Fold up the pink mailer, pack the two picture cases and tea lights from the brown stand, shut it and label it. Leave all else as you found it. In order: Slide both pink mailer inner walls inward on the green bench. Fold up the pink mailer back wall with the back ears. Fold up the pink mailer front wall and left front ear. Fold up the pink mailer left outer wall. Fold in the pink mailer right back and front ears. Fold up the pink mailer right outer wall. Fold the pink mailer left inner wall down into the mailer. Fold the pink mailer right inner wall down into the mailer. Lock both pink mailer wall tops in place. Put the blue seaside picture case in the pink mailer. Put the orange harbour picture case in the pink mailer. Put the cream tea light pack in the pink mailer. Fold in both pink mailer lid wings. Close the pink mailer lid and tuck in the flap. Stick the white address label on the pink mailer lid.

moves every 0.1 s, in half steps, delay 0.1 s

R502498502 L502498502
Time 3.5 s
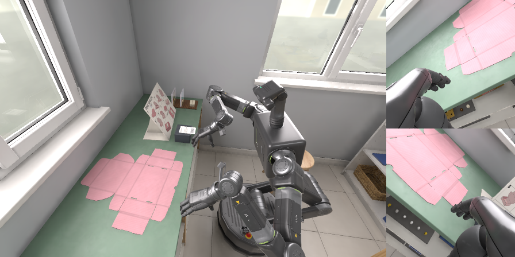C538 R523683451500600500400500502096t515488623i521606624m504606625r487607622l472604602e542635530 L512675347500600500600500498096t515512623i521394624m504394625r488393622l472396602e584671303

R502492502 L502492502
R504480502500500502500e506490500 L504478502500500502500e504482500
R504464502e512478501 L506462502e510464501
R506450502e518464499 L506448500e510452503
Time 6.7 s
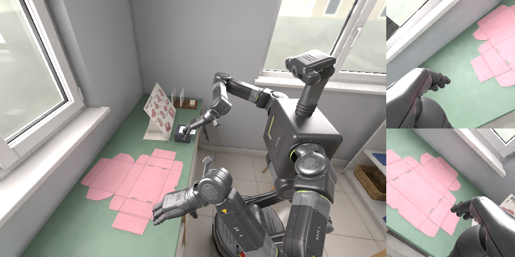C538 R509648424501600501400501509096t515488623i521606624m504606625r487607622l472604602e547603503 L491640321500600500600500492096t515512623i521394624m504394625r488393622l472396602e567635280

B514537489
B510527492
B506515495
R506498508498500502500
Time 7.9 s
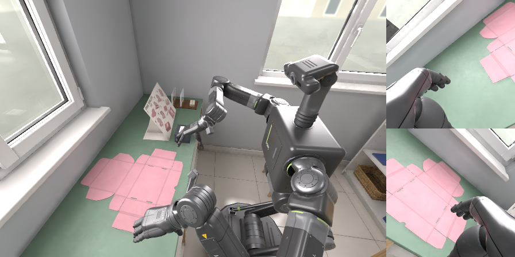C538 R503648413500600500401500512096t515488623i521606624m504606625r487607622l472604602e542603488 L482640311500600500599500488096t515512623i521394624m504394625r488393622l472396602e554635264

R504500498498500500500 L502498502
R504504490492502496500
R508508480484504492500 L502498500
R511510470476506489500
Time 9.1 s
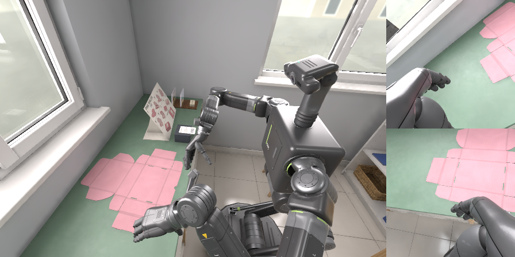C538 R512649382528561425419557516096t515488623i521606624m504606625r487607622l472604602e542619488 L482640311500600500599500488096t515512623i521394624m504394625r488393622l472396602e554635264

R495442440412546426500e516568502
R477430457410548416500e522574503
R456426481406550408500e526574501
R436430505406550402500e530574499
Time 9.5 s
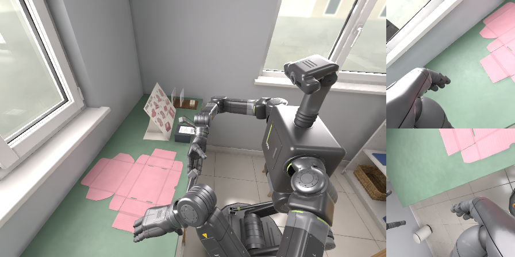C538 R509634369511490401466593487096t515488623i521606624m504606625r487607622l472604602e545632488 L482640311500600500599500488096t515512623i521394624m504394625r488393622l472396602e554635264

R417438532402550394500e534576497
R403450554397546388500e536576491
R394468570391542382500
R396488574389536385500
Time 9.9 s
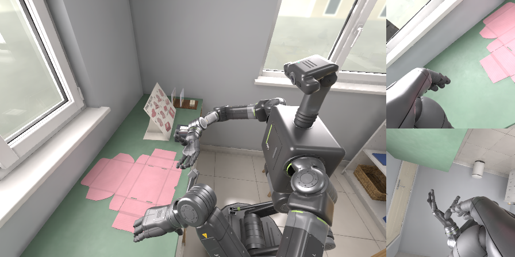C538 R487620377449443436519565427096t515488623i521606624m504606625r487607622l472604602e551648488 L482640311500600500599500488096t515512623i521394624m504394625r488393622l472396602e554635264

R402514572389530389500
R411538564396524396500
R421564560400522400500e521560450
R431588562404526402500e523556451
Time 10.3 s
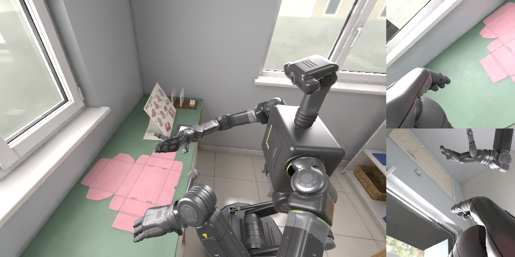C538 R467624391406470483522486404096t515488623i521606624m504606625r487607622l472604602e556660481 L482640311500600500599500488096t515512623i521394624m504394625r488393622l472396602e554635264

R438612571410532402500e521546458
R444622587420540410500e517532470
R452620607432546418500e514520484
R469608619446548427500
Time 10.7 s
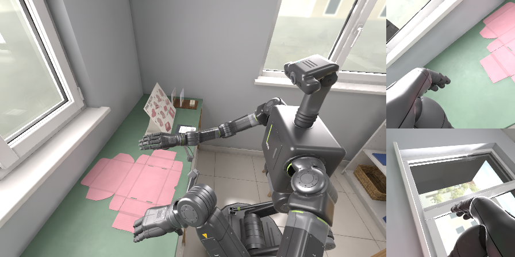C538 R453649407407536504470430435096t515488623i521606624m504606625r487607622l472604602e560670473 L482640311500600500599500488096t515512623i521394624m504394625r488393622l472396602e554635264

R485594622461548437500
R497582618469546443500
R509570608473542449500e498492514
R518560594475538455500e498490514
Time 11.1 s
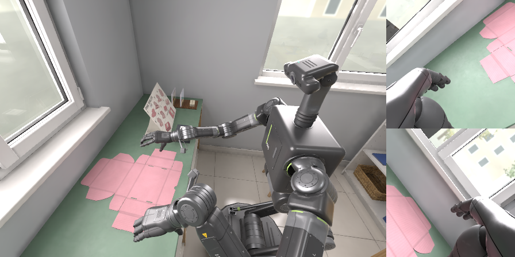C538 R450675435443581512418446481096t515488623i521606624m504606625r487607622l472604602e562671473 L482640311500600500599500488096t515512623i521394624m504394625r488393622l472396602e554635264

R526552577477534461500e500492512
R529544563481530464500
R529536551483524468500
R527528539485520474500
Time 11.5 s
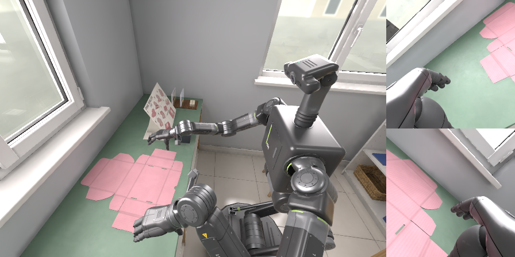C538 R456686451471595508405471509096t515488623i521606624m504606625r487607622l472604602e562669476 L482640311500600500599500488096t515512623i521394624m504394625r488393622l472396602e554635264

R523520531489516478500
R519514522494510484500
R512506514496506492500
hold
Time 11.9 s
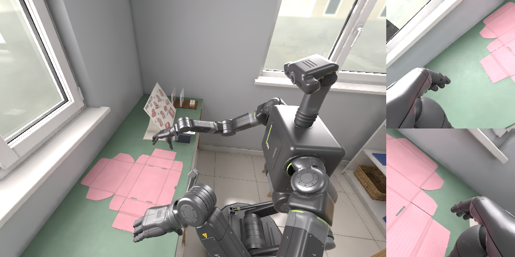C538 R460691456485599503403485520096t515488623i521606624m504606625r487607622l472604602e562669477 L482640311500600500599500488096t515512623i521394624m504394625r488393622l472396602e554635264

hold
R502498500500500500500
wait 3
R502496502
R502494502
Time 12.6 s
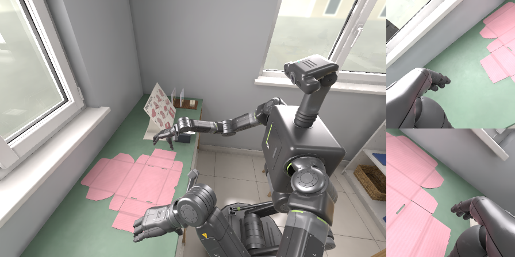C538 R461691456486599503403486521096t515488623i521606624m504606625r487607622l472604602e562669477 L482640311500600500599500488096t515512623i521394624m504394625r488393622l472396602e554635264

hold
hold
hold
R498506504500500498500 L481524522500502502500
R494512504500500496500 L459552545500502504500
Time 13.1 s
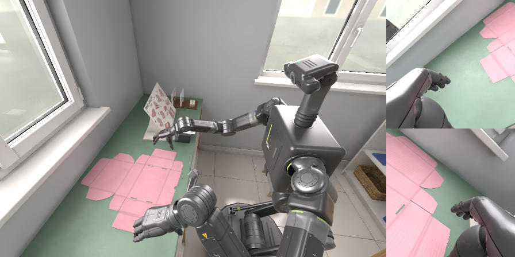C538 R461691457486599503403486521096t515488623i521606624m504606625r487607622l472604602e562669477 L482640311500600500599500488096t515512623i521394624m504394625r488393622l472396602e554635264

R492516504498500496500 L447568555500504504500
R490516504498500496500 L445568555500504506500
R492516504 L447568553500504508500
R492514504500500498500 L451566553502502508500
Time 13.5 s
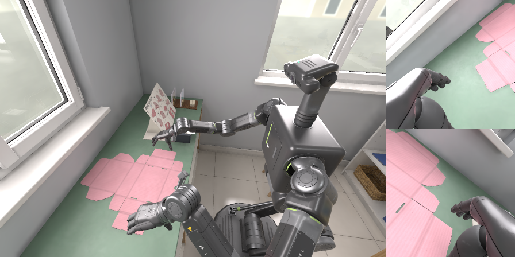C538 R459694457489599502403489521096t515488623i521606624m504606625r487607622l472604602e561668476 L471653321498600500599502486096t515512623i521394624m504394625r488393622l472396602e548643272

R492514504500500496500 L451564553502502506500
R492514502498500496500 L449566553500504506500
R490516502498500496500 L447566553500504506500
R490514504500500496500 L447568553500504506500
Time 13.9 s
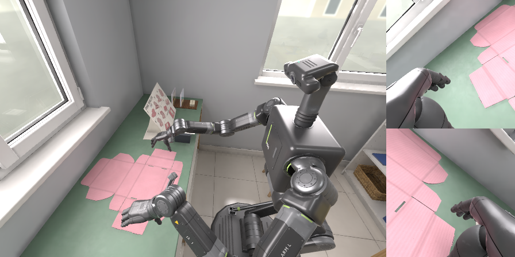C538 R457698458492600502403492521096t515488623i521606624m504606625r487607622l472604602e559667475 L460668332494600501598506483096t515512623i521394624m504394625r488393622l472396602e543650281

R488512504500500496500 L447566551500502508500
R486512504498500496500 L447566551500502508500
R486512504498500494500 L447566551
R486512504 L445566547500502502500
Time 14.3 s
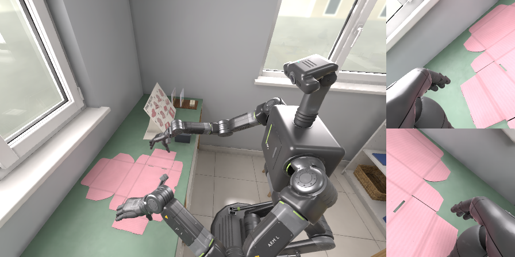C538 R454701458495600501402495521096t515488623i521606624m504606625r487607622l472604602e556666473 L448682343490600502598510481096t515512623i521394624m504394625r488393622l472396602e538656293

R486510504500500496500 L441566543500504498500
R488512502500500494500 L439564537500502494500
R488508502 L443554525498500492500
R490506502498500498500 L452542515498500490500
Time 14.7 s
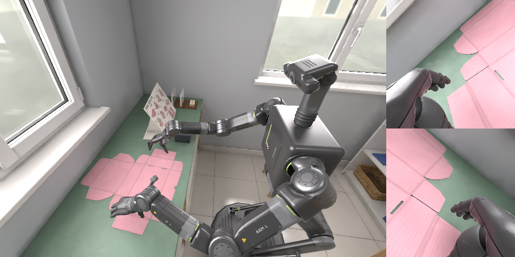C538 R451704459500600500402500521096t515488623i521606624m504606625r487607622l472604602e552663470 L435697353493600502597507479096t515512623i521394624m504394625r488393622l472396602e531657309

R492504502498500498500 L456536511498500488500
R496502502500500498500 L468526507498500490500
hold
L498498498
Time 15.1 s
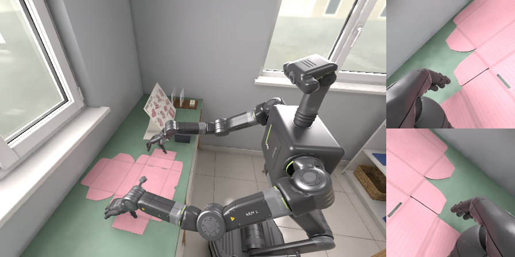C538 R449706460501600499402501521096t515488623i521606624m504606625r487607622l472604602e550662469 L427705356501600500598499478096t515512623i521394624m504394625r488393622l472396602e523649324

hold
R502498498
R500506500500500498500t500505501i500495501m500494500r500494500l500496502 L500504500t500495501i500505501m500506500r500506500l500504502
R496518500498500496500t500511501i500489501m500489500r500489500l500492504 L496518500498500496500t500489501i500511501m500511500r500511500l500508504
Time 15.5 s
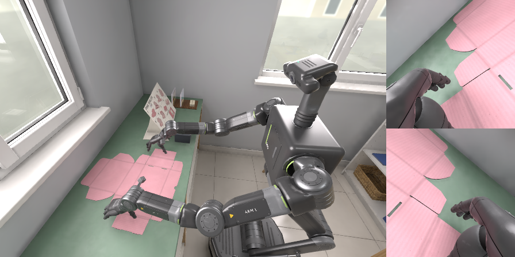C538 R449706460502600500402502521096t515488623i521606624m504606625r487607622l472604602e550662468 L426706355502600500598498478096t515512623i521394624m504394625r488393622l472396602e523648325

R496524498498500494500t500511501i500488501m500488500r500488500l500492504 L498524500498500494500t500489501i500512501m500512500r500512500
R500520494t500513500i500488500m500488500r500488500 L504518504498500494500t500487500i500512500m500512500r500512500l500505502
R508510490500500496500t500512500i500489500m500488500r500488500l501494503 L512510504t500488500i500511500m500512500r500512500l501506503
R512502486t500503500i500499500m500499500r500494500l501493503 L516500506500500498500t500496500i500501500m500501500r500506500l501507503
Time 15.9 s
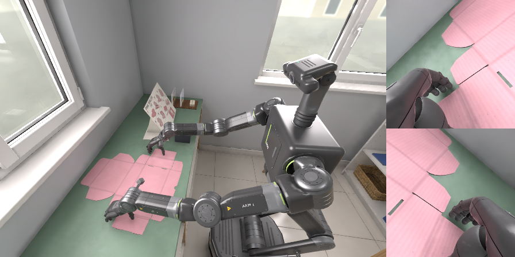C538 R448711459505600499402505521077t515501624i521592626m504593625r488593622l472596607e548661466 L425711356506600499597494479076t515499624i521408626m504407625r488407622l472404606e521644332

R514500488500500496500t500510500i500496500m500497500r500495500l500491502 L520500504t500485500i500507500m500505500r500505500l500509502
R516500492t500506500i500498500m500499500 L520498502500498498500t500489500r500505500l500509501
R522500495498498498500i500495500m500497500r500497500l500496500 L528500497t500490500r500503500l500503500
R536500497t500504500i500495500m500496500r500496500l500496500 L544498493500498498500t500491498i500508499m500506499
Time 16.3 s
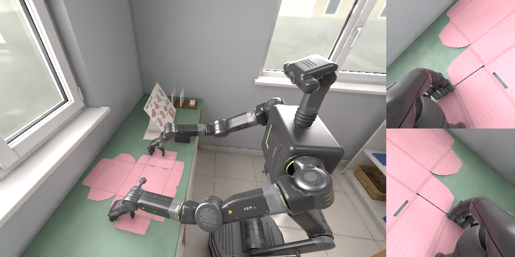C538 R450711457507600499403507521063t515510625i521588626m504589625r488585622l473587610e549662466 L428711357506600499597493479058t515487625i521414626m504413625r488415622l473413609e523648328

R552500495500496496500t500504500i500494500m500495500r500495500l500496500e535524529 L566498490500496496500t500507500i500499500m500501500l500499500
R566500492500496494500t500504500l500497500 L582498488500496494500e542544425
R574500490500494494500t500496500i500499500m500498500r500502500l500503500 L592500486500496494500
R578500488498494494500r500504500 L596500486500494494500i500498500
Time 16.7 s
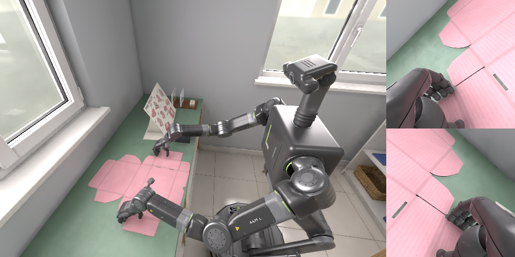C538 R460711456508600499402509519052t515516624i521583625m504583625r488580622l472581609e556667472 L441711355508600499598492482053t515486624i521418625m504416625r488417622l473414609e530658314

R578500488498494494500 L598502486500494494500i500498500
R576500490500496494500 L594502486498496494500m500502500
R570500490500496494500 L586502486498496494500
R564500491498496494500 L578502486500496494500m500503500
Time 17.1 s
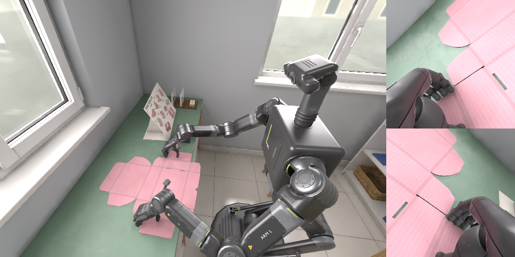C538 R475710453511599499402511515057t515511624i521584625m504583625r488583622l472585609e567672478 L460710352510599498598490485058t515489625i521417625m504415625r488417622l473415609e541665301

R550500493498496496500i501498500 L562502491500496494500
R536500497 L542502493500498494500i501499500m500503500
R518490502500498500500 L522490493500498498500m500504500
R502470506502500506500 L504470494500500506500
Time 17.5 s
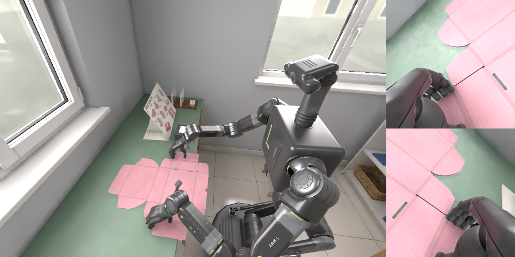C538 R486710452513599498402513513057t515511624i522583625m504583625r488583622l472585609e575675481 L473710350512599498598488488058t515489625i521417625m504416625r488417622l473415609e548668294

R496462508502500508500i499500500 L494464494500500508500i500501500m500501500
R498476504 L496478496m500499500
Lm500498500
hold
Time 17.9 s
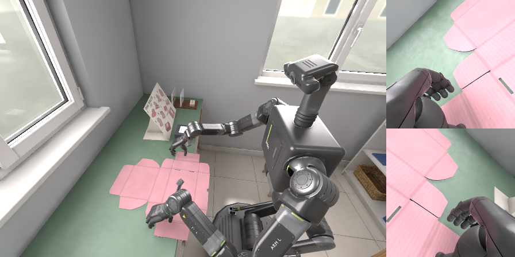C538 R486705453509600499401509512057t515511624i521582625m504583625r488583622l472585609e575674483 L473705349509600498599491488056t515489625i522417625m504419625r488417622l473415609e549667292

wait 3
L502496500
hold
L502496500
hold
hold
B497501499
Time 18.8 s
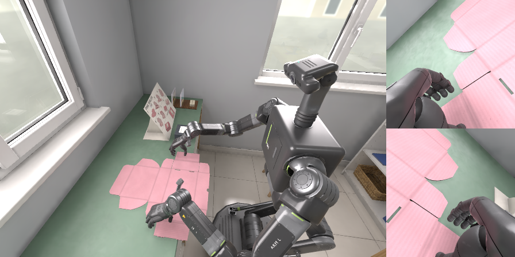C538 R486705453509600499401509512057t515511624i521582625m504583625r488583622l472585609e575674483 L473705349509600499599491488057t515489625i522417625m504417625r488417622l473415609e549667292

B490503498
L504496500 B484504497
R508494498500500502500 B487504498
hold
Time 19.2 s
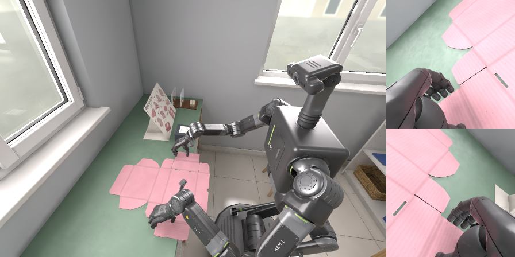C538 R491705452509600499401509513057t515511624i521582625m504583625r488583622l472585609e579674481 L477705349509600498599491487057t515489625i522417625m504417625r488417622l473415609e552667291

hold
hold
hold
hold
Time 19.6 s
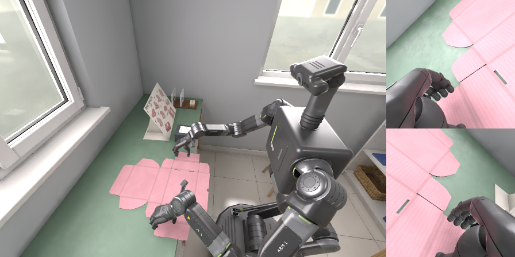C538 R491705452509600499401509513057t515511624i521582625m504583625r488583622l472585609e581674481 L477705348509600498599491487057t515489625i522417625m504417625r488417622l473415609e553667290

hold
hold
hold
hold
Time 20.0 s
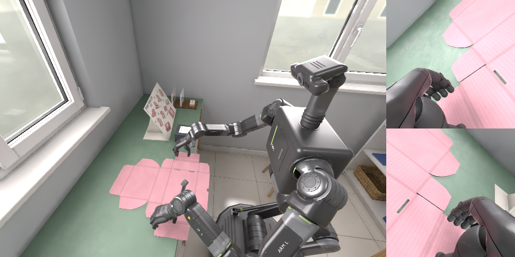C538 R491705452509600499401509513057t515511624i521582625m504583625r488583622l472585609e581674481 L477705348509600498599491487057t515489625i522417625m504417625r488417622l473415609e553667290

R500498500
R504496496500500502500t500503500i500497500m500497500r500497500l500498500 L500494500504500500500t500503500i499497500m500497500r500497500l500497500
R515492470500496514500t500505500i500495500m500495500r500495500l500496500 L484480496520496495500t500508500i499492500m500492500r500492500l500493499
R526490441501490526500i500495500m500495500r500495500l500496500 L466464493538492491500i500493500
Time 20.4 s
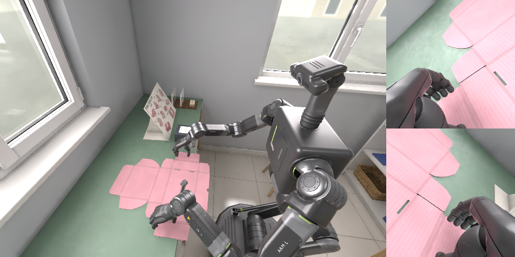C538 R491705451507600499401507513054t515512624i521581625m504581625r488582622l472584609e581674481 L477704348510600501599491487060t515491625i521415625m504416625r488415622l472412609e553667290

R532488425501488534500t500504500i500495500m500495500r500495500l500496500 L456452491548492491500r500495500
R532488425499488534500t500504500i500495500m500495500r500495500l500496500 L456452493550492491500
R532488425499488534500t500504500i500495500m500495500r500495500l500496500 L456456495550488487500
R532488427499490534500t500504500i500495500m500495500r500495500l500496500 L456460497546484483500
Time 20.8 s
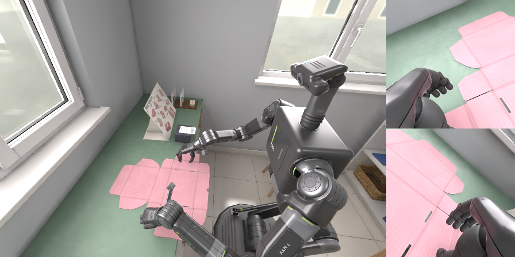C538 R497703436484599499401484504042t515518625i521574625m504574625r488575622l472578609e591680478 L468695348516592535599487490072t515497625i521410625m504409625r488409622l472408608e551665290

R532488427499490534500t500504500i500495500m500495500r500495500l500496500 L460472503537478479500
R532490425499488534500t500504500i500495500m500495500r500495500l500496500 L464484507529474473500
R532490427501488536500t500505500i500495500m500495500r500495500l500495500 L470496511519470465500
R532490427501488534500t500505500i500495500m500495500r500495500l500495500e553522464 L476504511509468462500
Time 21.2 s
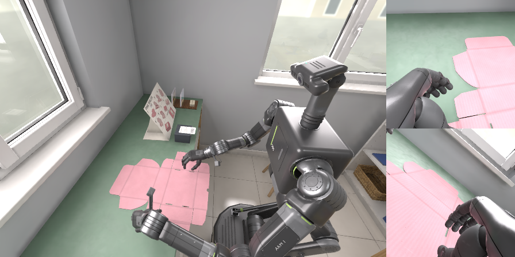C538 R502700420460592496409460497031t515522625i521568625m504568625r488569622l472573609e602686472 L460690350523576560596471501072t515497625i521410625m504409625r488409622l472408608e546663295

R532498425499490534500t500505500i500495500m500495500r500495500l500495500e555520456 L480512513503468462500
R532510423499490534500t500505500i500495500m500495500r500495500l500495500 L480514515501468460500
R532534425499494528500t500505500i500495500m500495500r500495500l500494500 L480514517501468460500
R528552435499496522500t499505500i500494500m500495500r500495500l500494500 L482512515501472464500
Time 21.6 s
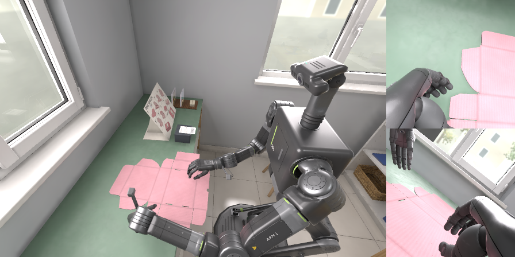C538 R508701404439579492422439490019t516528625i521562626m504562625r488563622l472567609e614690463 L455692353529566569580444520072t515497625i521410625m504409625r488409622l472408608e538659303

R519542459498498512500t499505500i500494500m500495500r500495500l501494500 L490506508501482478500
Rt500505500i500494500m500495500r500495500l501494500
Rt500505500i500494500m500495500r500495500l500494500
Rt500506500i500495500m500495500r500494500l500494500 L502498502498500500500
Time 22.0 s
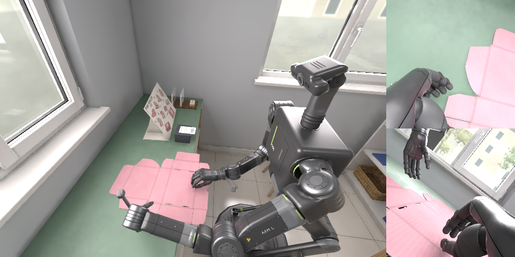C538 R511707396434574491426433490006t515534625i521555626m504556625r488556622l473559609e623692451 L453694354530561573569433528072t515497625i521410625m504409625r488409622l472408608e533655309

Rt500506500m500496500l500495500
Rt500506500m500497500
R502500500t500506498i500496498m500498499
R502510500t501514494i500491496m500496498e498500504
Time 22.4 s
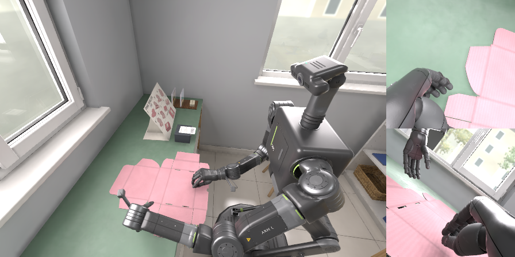C538 R511707396434574491426433490000t515540625i521552626m504551625r488551622l472553610e623692451 L453694354530562573569433528072t515497625i521410625m504409625r488409622l472408608e533655309

R502520500t502516493i499491496m500496498e496500508
R502524502t502511496i499494498m500497499e494500510
R502524502t501502500i499497499m500499500e496498508
R500524502t501501500i500497499e498500500
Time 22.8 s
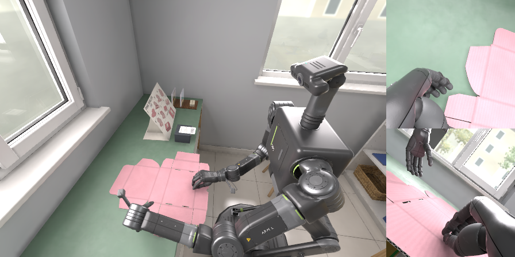C538 R511711396434574491426433490000t515544623i521552626m504550625r488551622l472553609e623692453 L453694354530562573569433528072t515497625i521410625m504409625r488409622l472408608e533655309

R498526500m500499500e500500494
R500518500
hold
Ri500497499
